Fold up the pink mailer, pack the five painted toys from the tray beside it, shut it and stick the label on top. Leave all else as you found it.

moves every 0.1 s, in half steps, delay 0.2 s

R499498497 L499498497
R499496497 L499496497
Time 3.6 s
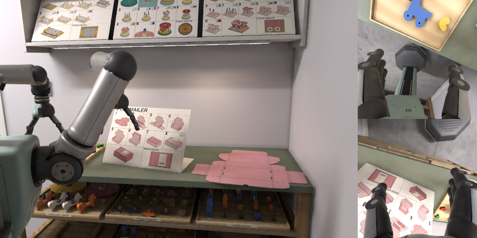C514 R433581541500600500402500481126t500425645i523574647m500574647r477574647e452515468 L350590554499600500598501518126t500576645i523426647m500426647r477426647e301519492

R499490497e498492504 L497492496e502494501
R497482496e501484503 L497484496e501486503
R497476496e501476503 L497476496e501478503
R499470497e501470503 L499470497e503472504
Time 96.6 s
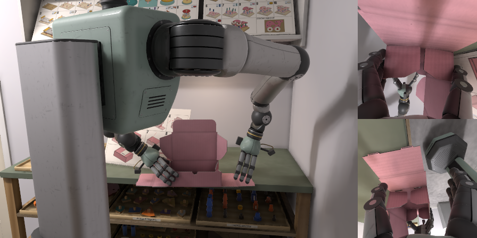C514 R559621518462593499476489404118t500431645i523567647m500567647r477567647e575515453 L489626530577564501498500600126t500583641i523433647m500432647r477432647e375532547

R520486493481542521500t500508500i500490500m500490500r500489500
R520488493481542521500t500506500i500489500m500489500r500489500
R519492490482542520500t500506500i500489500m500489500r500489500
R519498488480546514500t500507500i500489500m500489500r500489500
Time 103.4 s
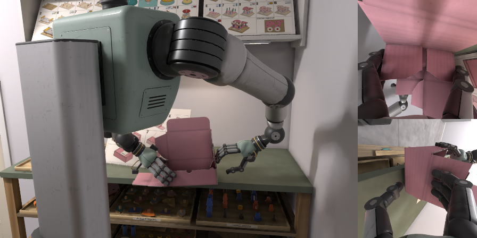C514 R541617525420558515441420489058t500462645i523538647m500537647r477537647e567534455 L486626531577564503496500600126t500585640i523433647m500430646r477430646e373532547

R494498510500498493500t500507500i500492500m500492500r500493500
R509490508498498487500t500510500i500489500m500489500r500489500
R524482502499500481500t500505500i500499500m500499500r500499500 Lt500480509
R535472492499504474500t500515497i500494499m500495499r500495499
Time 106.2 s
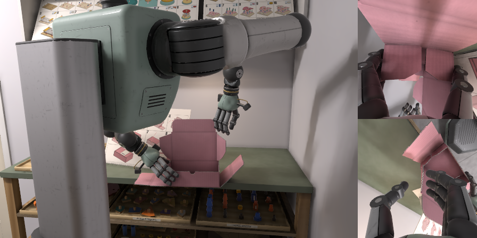C514 R545583532495599516426507433036t500472645i523525647m500526646r477526647e575494454 L489626530577564501498500600126t500583641i523432646m500430646r477430646e376532548

R497548498t500502500i500499500m500499500r500499500 Lt500489505r500507502
R497546501t500503499i500498500m500499500r500498500e490522513 Lt500489505i500508502
R497544501t500512497i500493499m500494499r500493499 Lr500508502
R498526499t500500501i500499500m500499500r500499500 Lt500488506i500509502m500506502r500509502
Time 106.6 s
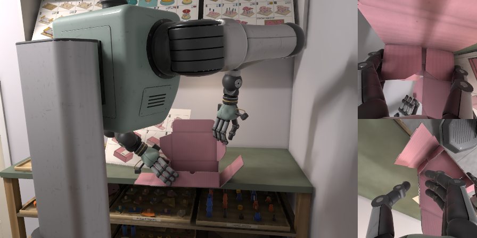C514 R544594532494599512422503438029t500477644i523523646m500524646r477524646e572500457 L489626530577564501498500600126t500583641i523432646m500430647r477430646e376532548

Rt500503500i500498500m500498500r500498500
Rt500494502i500502501m500501501r500502501 Lr500508502
R499498497t500496501
Rt500500501i500499500m500499500r500499500
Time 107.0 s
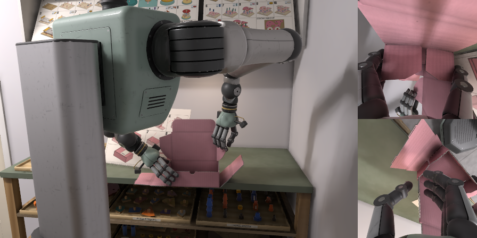C514 R544599532494599512422503438025t500479645i523521647m500521646r477521647e572502458 L489626530577564501498500600126t500584641i523433647m500430647r477430646e375532548

Rt500505500i500495500m500495500r500495500
hold
Rt500505500i500495500m500495500r500495500
Rt500505500i500495500m500495500r500495500
Rt500505500i500495500m500495500r500495500
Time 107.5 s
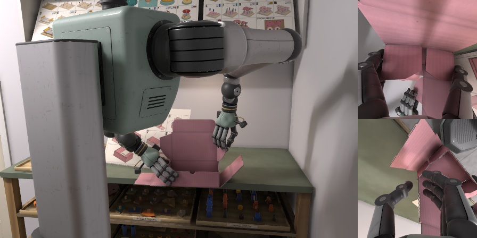C514 R544599532494599512422503438017t500483645i523517647m500517647r477517647e572502458 L489626530577564501498500600126t500584641i523433647m500430647r477430646e375532548

Rt500505500i500495500m500495500r500495500
Rt500505500i500495500m500495500r500495500 Lr500507502
Rt500505500i500495500m500495500r500495500
Rt500505500i500495500m500495500r500495500
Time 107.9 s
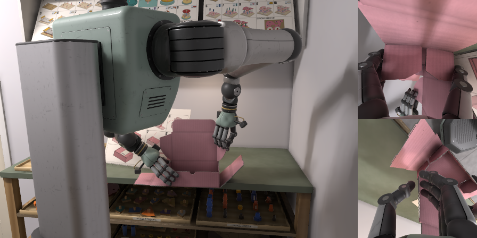C514 R544599532494599512422503438006t500488645i523511647m500512647r477511647e572502458 L489626530577564501498500600126t500584641i523433647m500430647r477430646e375532548

Rt500505500i500495500m500495500r500494500
Rt500502499i500499499m500499499r500498499
Rt500506497i500498499m500497498r500496498
Rt500511494i500496498m500494497r500494497
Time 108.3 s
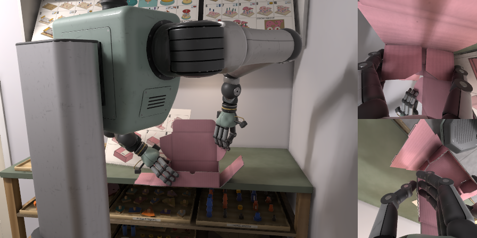C514 R544599532494599512422503438000t500491645i523506646m500509647r477508647e572502458 L489626530577564501498500600126t500584641i523433647m500430647r477430646e375532548

Rt500512494i500495498m500493497r500493497
Rm500492497r500492497
hold
Rm500491497
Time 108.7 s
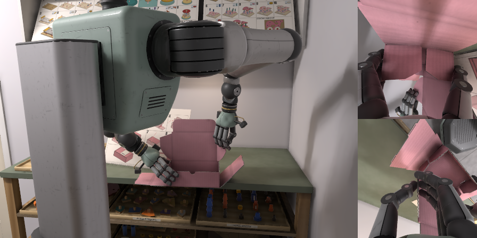C514 R544599532494599512422503438000t500493644i523502645m500509647r477508647e572502458 L489626530577564501498500600126t500584641i523433647m500430647r477430646e375532548

R501498498500496500500
R507498504503478499500
R512496511505458496500
R513496514506452494500
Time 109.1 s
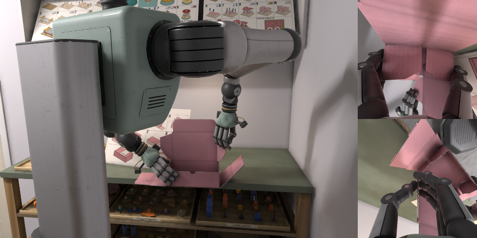C514 R544599533493599512430504429000t500493644i523501644m500509647r477507647e572502458 L489626530577564501498500600126t500584641i523433647m500430647r477430646e375532548

R513496514506450494500
R513496514506448494500
R510498515507448495500
R507498516509448496500
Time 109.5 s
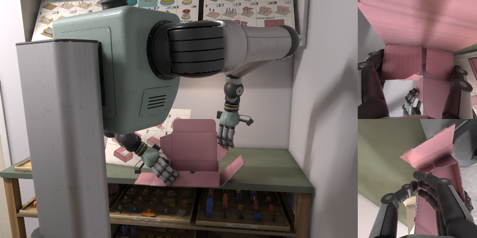C514 R547598537493599513463510408000t500493644i523501644m500509647r477506647e570499460 L489626530577564502498500600126t500584641i523433647m500431647r477430646e375532548

R504496516509448496500
R502496517510448499500
R499498518510448499500m500490496r500496498
R497498517510448499500e486488513
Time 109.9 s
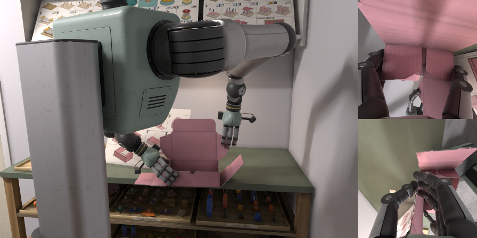C514 R548598541490598516497515401000t500493644i523501644m500509647r477505646e568497461 L489626530577564502497500600126t500584641i523433647m500431647r477430646e375532548

R494496518509450501500
R492498518508448502500
R491500516508446502500
R488498516508446502500
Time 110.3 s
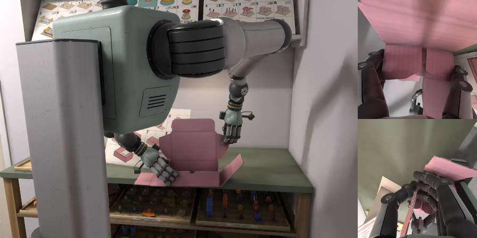C514 R547598545483597516535521409000t500493644i523501644m500509647r477505646e565495464 L488626530577564502497500600126t500584641i523433647m500431647r477430646e375532547

R488498514507452504500
R492498507505470503500
hold
R498500496
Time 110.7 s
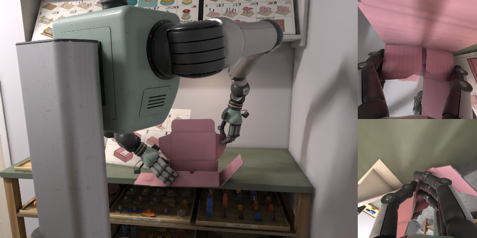C514 R546598549477596514562526426000t500493644i523501644m500509647r477506646e561495468 L488626530577564502497500600126t500584641i523433647m500431647r477430646e375532547

hold
R497500494499504502500t500508497m500492497r500497499
R500500488497520501500t500503499m500497499r500499500
R503500483494538499500t500499500m500501500r500501500
R505500480492546498500i500501500
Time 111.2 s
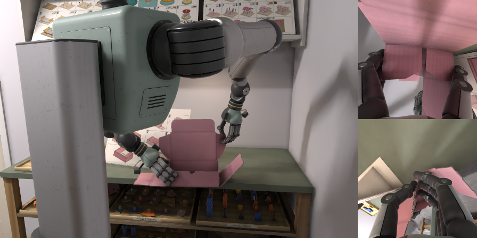C514 R546598549477596514561525425000t500492645i523501644m500509647r477506647e562495467 L488626530577564502497500600126t500584641i523433647m500431647r477430646e375532547

R505500480492548498500t500499499i500502500m500501500r500500499
R505500480492546498500m500501500r500500499
R505500480494546499500t500497499i500504500m500503499r500502499
R506500478494546499500t500493500i500509501m500506500r500507500
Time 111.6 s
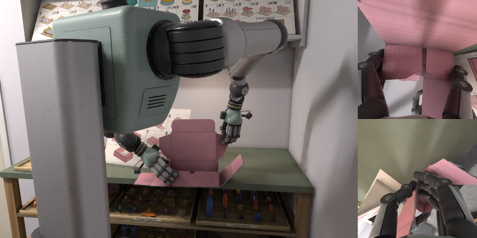C514 R547598545484597515534520408003t500491645i523502644m500511647r477508647e565495464 L489626530577564502498500600126t500584641i523433647m500431647r477430646e375532547

R505496480491544499500t500490501i500514502m500509500r500512500
R504476481493530500500t500488501i500516502m500510500r500512500
R507454483495518504500t500487500i500515501m500511499r500512500
R515438478497512510500t500487500i500514501m500511500r500511500
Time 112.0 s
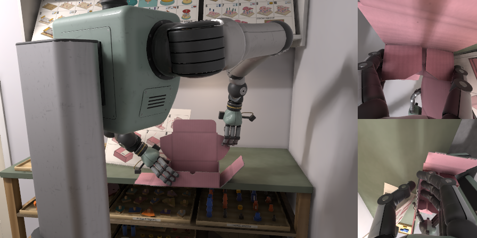C514 R548596541489598514501514401020t500482645i523515646m500519647r477519646e567495462 L489626530577564501498500600126t500584641i523433647m500431647r477430646e376532548

R519436474496514514500t500487500i500513500m500512500r500511500
R525454473495528516500t500487500i500513500m500512500r500511500
R524486470493540517500t500490500r500509500 Lm500504501
R524502470491548516500i500506500m500504500
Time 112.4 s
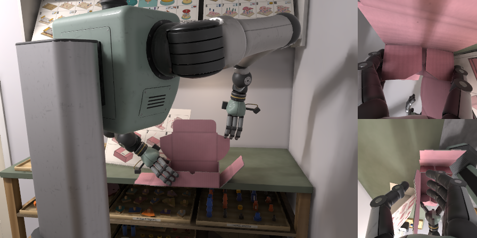C514 R551585538483598514489512401044t500470645i523529646m500531647r477530646e573491455 L489626530577564501498500600126t500584641i523433647m500431647r477430646e376532548

R525508468489548515500
R523510467491548516500
R524510466491548516500
R526512467491548516500
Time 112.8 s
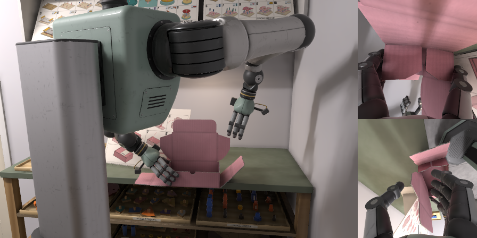C514 R557586531476596514450500414057t500462645i523537646m500537646r477537646e579496447 L489626530577564501498500600126t500584641i523433647m500431647r477430646e375532548

R524514470489548515500e519522472
R523520476488548516500e512520479
R523524481487548518500e507528483
R523528483485548519500
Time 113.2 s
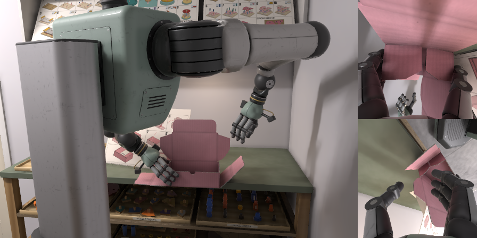C514 R562589525471594516425489435057t500462645i523537646m500537646r477537646e584501440 L489626530577564501498500600126t500584641i523433647m500431647r477430646e375532548

R520532486485546519500
R519534488486546517500
R520534489486546517500
R519532488486544517500
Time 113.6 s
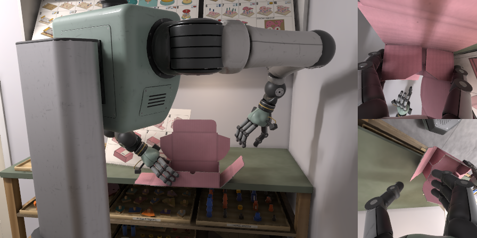C514 R567596522464592517410471468057t500462645i523537646m500537646r477537646e585508437 L489626530577564501498500600126t500584641i523433647m500431647r477430646e376532548

R519530488486544517500
R512518491492526509500
R503506495498510503500
hold
